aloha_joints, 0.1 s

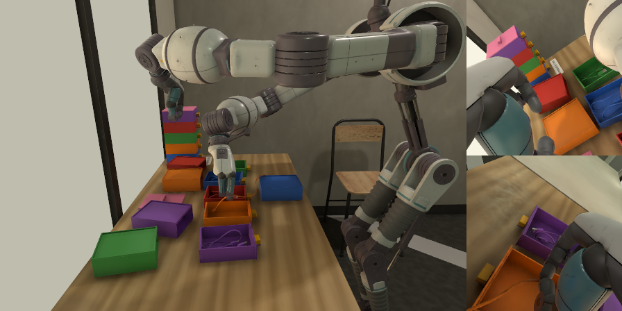R joints 82 4 -78 76 78 -60 -29, 639 305 82, -2 -1 -100, -5 100 -1, 0, tips 24 47 133, 28 65 136, 9 55 81. L joints 106 37 -82 71 117 -74 -61, 819 139 305, 0 0 -100, 2 100 0, 24, tips 24 -27 133, 25 -89 136, 9 -54 93. Torso joints 498. Base. Camera 589 1196 509, 3 -95 -31, -100 -3 -3
[1.850, 0.642, -1.428, 1.237, 2.035, -1.300, -1.056, 0.20, 0.024, -0.027, 0.133, 0.025, -0.089, 0.136, 0.009, -0.054, 0.093, 1.437, 0.061, -1.357, 1.318, 1.358, -1.043, -0.500, 0.00, 0.024, 0.047, 0.133, 0.028, 0.065, 0.136, 0.009, 0.055, 0.081, 0.498, 0.000, 0.000, 0.000]

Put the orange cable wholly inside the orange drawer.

[1.850, 0.641, -1.427, 1.236, 2.036, -1.300, -1.056, 0.20, 0.024, -0.027, 0.133, 0.025, -0.089, 0.136, 0.009, -0.054, 0.093, 1.430, 0.031, -1.344, 1.221, 1.378, -1.031, -0.584, 0.00, 0.025, 0.050, 0.132, 0.029, 0.061, 0.134, 0.009, 0.055, 0.081, 0.498, 0.000, 0.000, 0.000]
